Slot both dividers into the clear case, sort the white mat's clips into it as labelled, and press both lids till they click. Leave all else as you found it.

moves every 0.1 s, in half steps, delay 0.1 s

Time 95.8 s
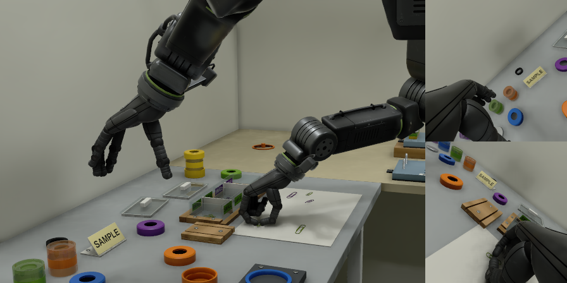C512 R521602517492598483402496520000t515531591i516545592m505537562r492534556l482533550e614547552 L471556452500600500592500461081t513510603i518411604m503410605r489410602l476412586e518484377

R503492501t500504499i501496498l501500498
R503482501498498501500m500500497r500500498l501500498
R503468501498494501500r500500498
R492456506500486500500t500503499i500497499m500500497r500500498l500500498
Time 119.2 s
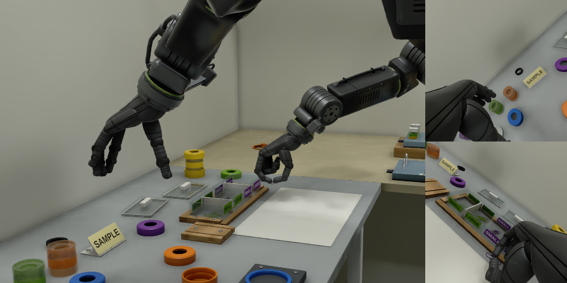C512 R526591555495598482401497514000t515530590i516545592m506536556r492535550l482533546e618526587 L471556452500600500592500461081t513510603i518411604m503410605r489410602l476412586e518484377

R395494516499434503500t501505498i501495497m500501499r500501499
R414494514499450503500
R439498511501468502500m500501499r500501498l500500499
R468508506m500500499
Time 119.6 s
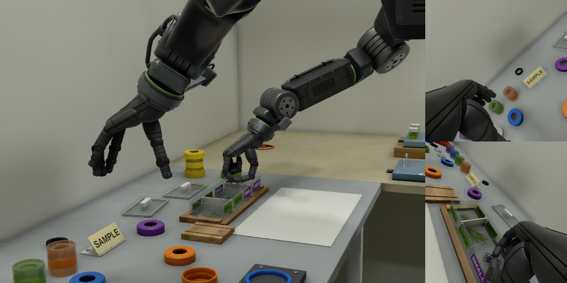C512 R512591557500598481401497484000t515531590i516545592m506537555r492535549l482534545e602521593 L471556452500600500592500461081t513510603i518411604m503410605r489410602l476412586e518484377

R488516503
R500520500
R502516499
hold
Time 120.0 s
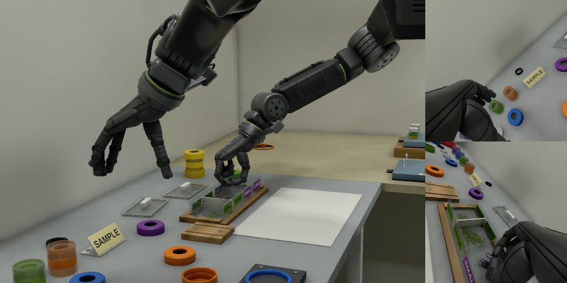C512 R509594557500598481402496479000t515531590i516545592m506537554r492536548l482534544e596520593 L472556452500600500592500461081t513510603i518411604m503410605r489410602l476412586e518484377

hold
hold
hold
R502498499t500503498i500497498
R502494499t500501499i500499499
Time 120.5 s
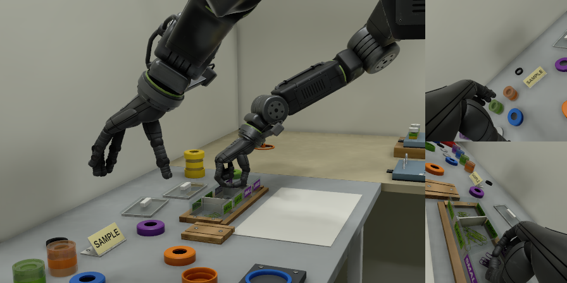C512 R509595557500598481402496480000t515531590i516545592m506537554r492536548l482534544e596521592 L471556452500600500592500461081t513510603i518411604m503410605r489410602l476412586e518484377

R502484499t500499500i500501500
R502472499t500498500i500502500
R503460501t500498500i500502500
R503450501t500495500i499507500m500500502r500500501l500500501
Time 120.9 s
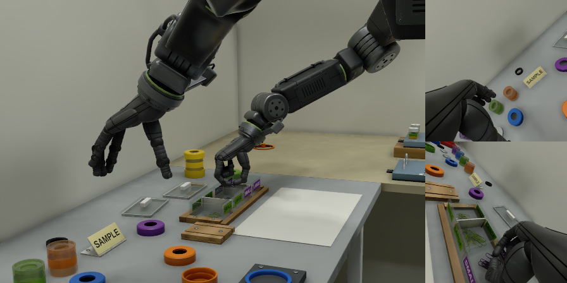C512 R509593557500598481402496480000t515530590i516546592m506537554r492536548l482534544e596520593 L471556452500600500592500461081t513510603i518411604m503410605r489410602l476412586e518484377

R502450499t500497500i499506500m500500505
R502456499r500497503l501498503
R502470499m500500505r500499503l501499504
hold
